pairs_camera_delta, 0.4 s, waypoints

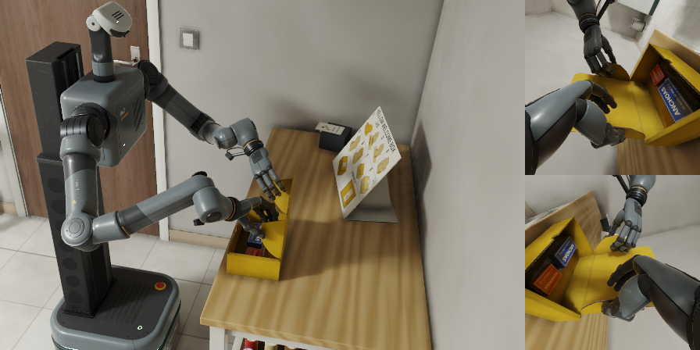R 5 148 1501, 59 70 40, 35 -67 65, 33, tips 16 21 124, 26 71 125, 6 71 125, -15 69 121. L 37 50 1660, 56 78 26, -2 -30 95, 45, tips 18 -17 123, 26 -78 124, 6 -78 124, -15 -78 121. Base. Camera 1870, 6 -85 -53

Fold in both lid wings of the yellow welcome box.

R: position x=-48 y=-10 z=-51 rotation rx=+7.6 ry=-2.9 rz=+8.3 grip=+35 thumb thumb_x=+0 thumb_y=-17 thumb_z=-1 index index_x=+2 index_y=+19 index_z=-1 middle middle_x=+0 middle_y=+19 middle_z=-1 ring ring_x=-2 ring_y=+21 ring_z=+0 | L: position x=-37 y=-59 z=+7 rotation rx=-3.1 ry=-6.4 rz=+6.1 grip=+50 thumb thumb_x=+0 thumb_y=+26 thumb_z=+0 index index_x=+2 index_y=-22 index_z=+1 middle middle_x=+0 middle_y=-25 middle_z=+0 ring ring_x=-2 ring_y=-23 ring_z=-1 | base forward=+0 left=+0 turn_left=+0.0
